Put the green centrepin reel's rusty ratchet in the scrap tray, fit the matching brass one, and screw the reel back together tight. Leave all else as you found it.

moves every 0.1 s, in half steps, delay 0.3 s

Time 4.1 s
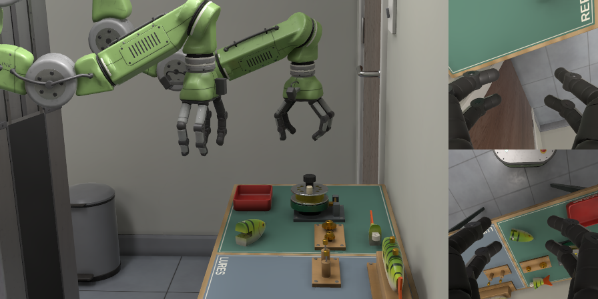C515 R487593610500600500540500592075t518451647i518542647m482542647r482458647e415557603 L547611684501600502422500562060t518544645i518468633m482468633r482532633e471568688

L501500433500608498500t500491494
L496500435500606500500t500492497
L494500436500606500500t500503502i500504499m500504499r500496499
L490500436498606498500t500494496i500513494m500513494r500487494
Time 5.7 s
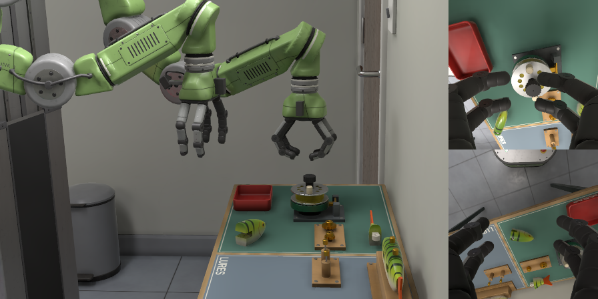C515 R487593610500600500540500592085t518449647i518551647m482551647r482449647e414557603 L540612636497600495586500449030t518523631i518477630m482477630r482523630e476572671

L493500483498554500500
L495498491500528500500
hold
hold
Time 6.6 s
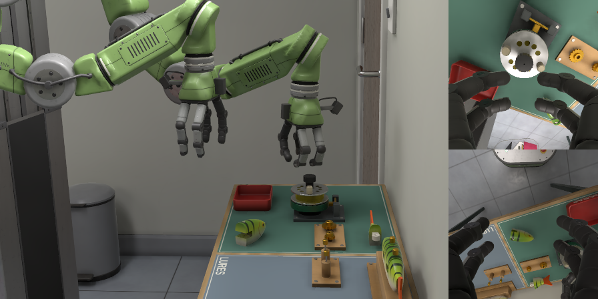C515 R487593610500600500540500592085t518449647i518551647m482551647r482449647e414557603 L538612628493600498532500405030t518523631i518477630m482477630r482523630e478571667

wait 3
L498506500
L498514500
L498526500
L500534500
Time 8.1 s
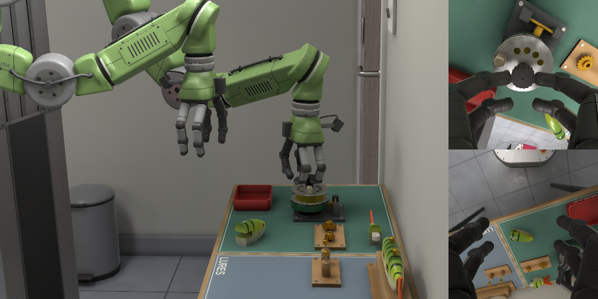C515 R487593610500600500540500592085t518449647i518551647m482551647r482449647e414557603 L538622628493600498532500405023t518518631i518479631m482481630r482519630e477575667

Lt500499500i500501499m500502500r500498500
Lt500494498i500509497m500506497r500494497
Lt500490495i500515493m500511493r500489493
Lt500488493i500519490m500515490r500485490
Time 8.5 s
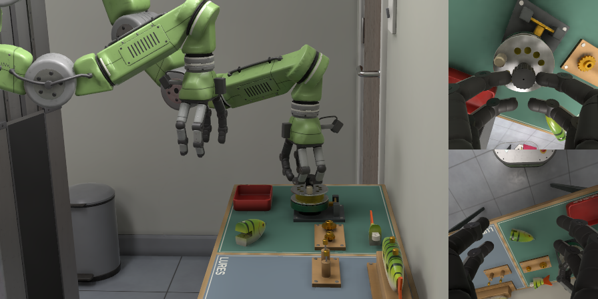C515 R487593610500600500540500592085t518449647i518551647m482551647r482449647e414557603 L538623628493600498532500405026t518521631i518479631m482487630r482513630e477575668

Lt500489494m500510494r500490494
Lt500487494i500519491m500511495r500489495
L500498500500492498500
L503498494500450498500i500519490
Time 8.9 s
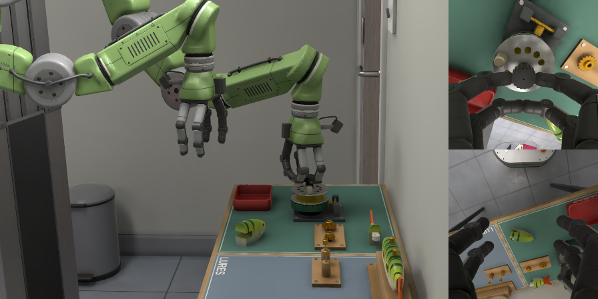C515 R487593610500600500540500592085t518449647i518551647m482551647r482449647e414557603 L538623628493600498532500405021t518518630i518481630m482494626r482506626e477575668

L508498489500404500500
L512498488498378500500
L514498490498372500500
L515498494500372500500
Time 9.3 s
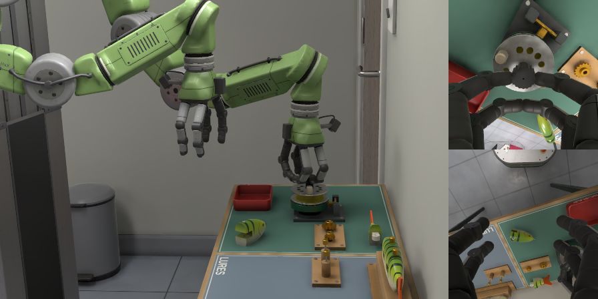C515 R487593610500600500540500592085t518449647i518551647m482551647r482449647e414557603 L539623627495600496560500420020t518518631i518482631m482494628r482506628e477574667

L516498499500372500500
L516498503500370500500
L515498507500372500500
L513498510500372500500
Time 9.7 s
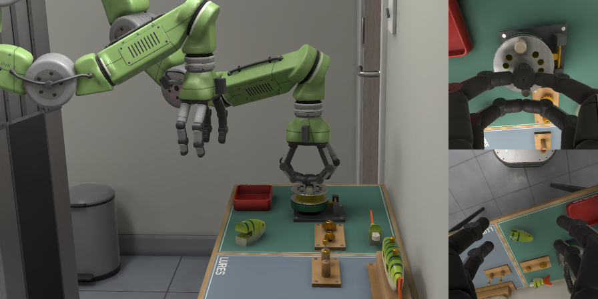C515 R487593610500600500540500592085t518449647i518551647m482551647r482449647e414557603 L542623625499600493599500486020t518518631i518482631m482494628r482506628e477573668

L510498514500372498500e498500500
L505500517500372498500e498502500
L503500519500374500500
L499500518500372500500
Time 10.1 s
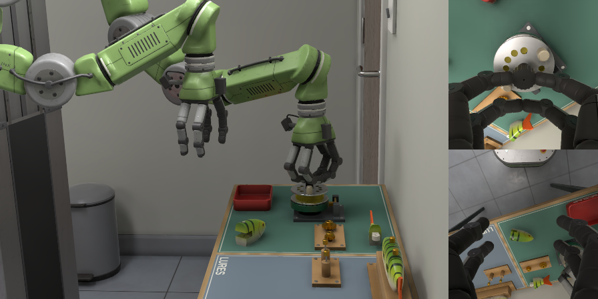C515 R487593610500600500540500592085t518449647i518551647m482551647r482449647e414557603 L546622626505600495572500569020t518518631i518482631m482494628r482506628e477572668

L495500519500372500500
L489500518500372500500
L485500516500374500500
L482500513500374500500e498492500
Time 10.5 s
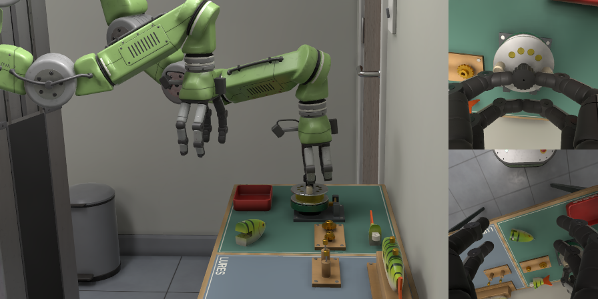C515 R487593610500600500540500592085t518449647i518551647m482551647r482449647e414557603 L548622630507600501491500600020t518518631i518482631m482494628r482506628e477571668

L480500509500372500500e498494500
L479500505500372500500e500494498
L477500502500372500500
L476500496500374500500
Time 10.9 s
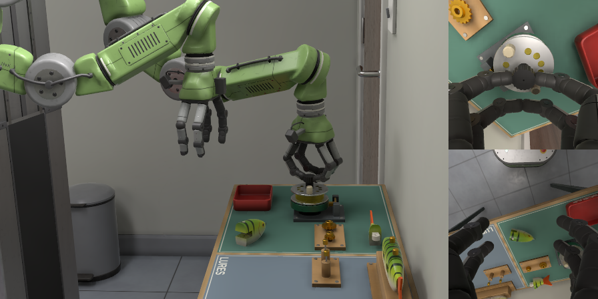C515 R487593611500600500540500592085t518449647i518551647m482551647r482449647e414557603 L545622634504600506411500546020t518518631i518482631m482494628r482506628e476569668

L477500492500372500500
L480500489500372500500
L482500485500374502500t500490495i500515493m500508495r500492495
L487500482498374502500t500497498i500505498m500503498r500497498
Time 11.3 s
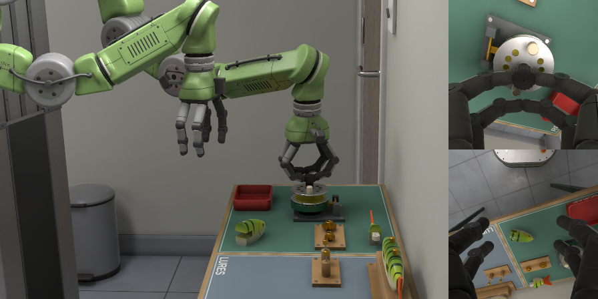C515 R487593611500600500540500592085t518449647i518551647m482551647r482449647e414557603 L541622634499600507405501470020t518518631i518482631m482494628r482506628e476567669

L491500482500380500500t500501500i500500501m500499500r500501500
L494500487500422500500t500502500i500499500
L497500495500468500500t500502500i500499500m500498500r500502500
Lt500502500i500499500m500498500r500502500
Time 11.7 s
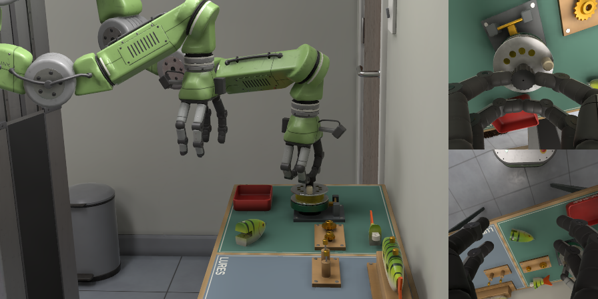C515 R487593610500600500540500592085t518449647i518551647m482551647r482449647e414557603 L538623631494600502464500407021t518518631i518481631m482494628r482506628e475563669

Lt500505500i500495500m500492501r500508501
Li500493499m500487501r500513501
L498498500500502500500t500501500i500495500m500488502r500512502
L499498504500536500500i500499499e504508499
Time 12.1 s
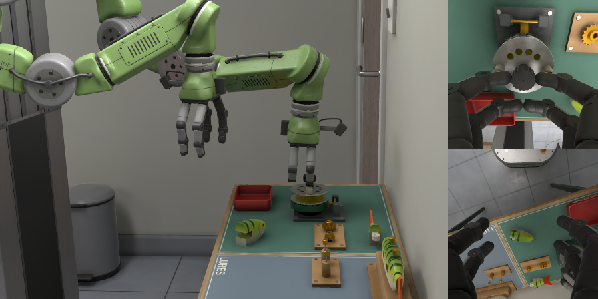C515 R487593610500600500540500592085t518449647i518551647m482551647r482449647e414557603 L538623630493600501488500401026t518521631i518479631m482491628r482509628e475561669

L502498512500584500500i500503500m500496501r500504501
L505500517500618500500i500504500
L510498516500628500500
L512500512500626500500
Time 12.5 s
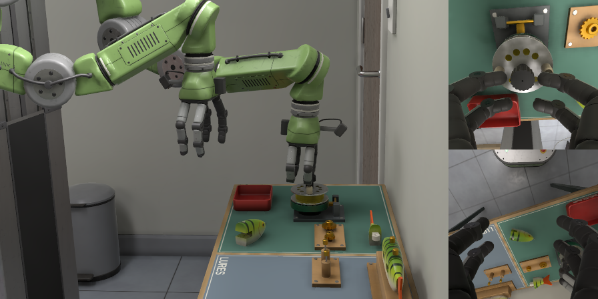C515 R487593610500600500540500592085t518449647i518551647m482551647r482449647e414557603 L538623631494600502472500404033t518523631i518474631m482479630r482521630e475562668

L517498509500626500500
L517498505500628500500
L516498501500628500500
L517498497500628498500
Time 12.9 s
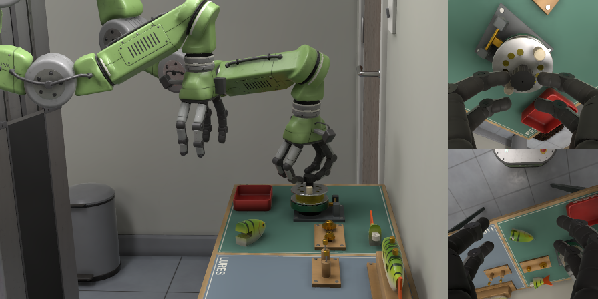C515 R487593610500600500540500592085t518449647i518551647m482551647r482449647e415557603 L541623634497600506408500461030t518523631i518477631m482478630r482522630e475565669

L515498492500628498500
L512498488500628500500
L510498485500628500500
L507500485500626500500
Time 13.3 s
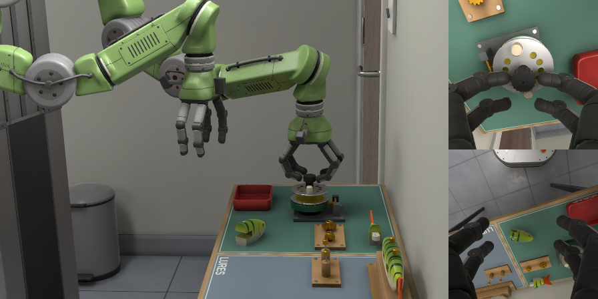C515 R487593610500600500540500592085t518449647i518551647m482551647r482449647e414557603 L545623634503600506412500548030t518523631i518478631m482478630r482522630e476568668

L503498482500626498500
L497498481500628498500
L493498481500628500500
L490498484500628500500
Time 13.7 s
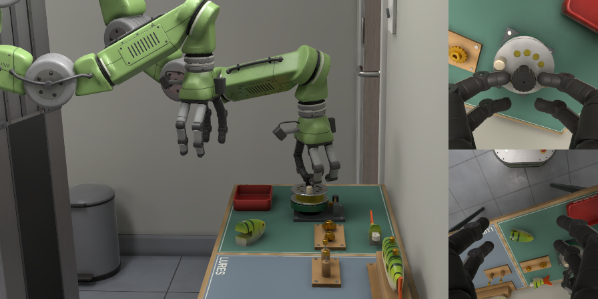C515 R487593610500600500540500592085t518449647i518551647m482551647r482449647e414557603 L547623630507600500493500600030t518523631i518478631m482478630r482522630e476570668

L488498486500628500500
L484500489500628500500
L481498491500626500500
L478498496500626500500
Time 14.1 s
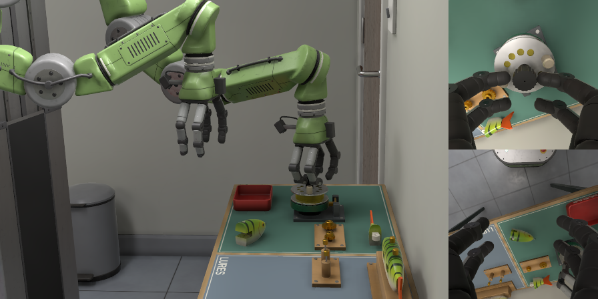C515 R487593610500600500540500592085t518449647i518551647m482551647r482449647e414557603 L546623627505600495566500575030t518523631i518478631m482478630r482522630e476571668

L480498501500628500500t500499500i500501500m500501500r500499500
L481498505500628500500t500498499i500503499m500503499r500497499
L481500507500628500500t500499500i500501500m500501500r500499500
L482500511500628500500t500495500i500505500m500505500r500495500
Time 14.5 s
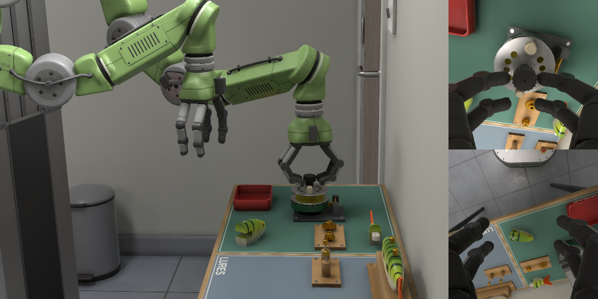C515 R487593610500600500540500592085t518449647i518551647m482551647r482449647e414557603 L542623625500600493600500495029t518523631i518478631m482478630r482522630e476572668

L486498514500626500500
L492498513500590500500t500499500i500502500m500504500r500495500
L495498507500544500500t500502499i500500499m500505500r500495500
Lr500495500
